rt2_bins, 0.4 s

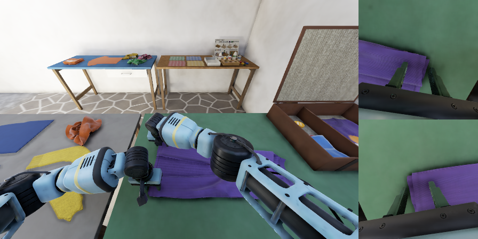R 583 96 830, 22 -1 -98, -7 -100 -1, 48. L 359 114 830, -1 -8 -100, 6 100 -8, 47. Base. Head 0 41. Camera 168 0 1379, 75 0 -66, 0 -100 0

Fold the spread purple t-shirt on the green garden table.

0 128 128 113 128 128 128 168 128 128 114 128 128 128 164 128 128 128 128 128
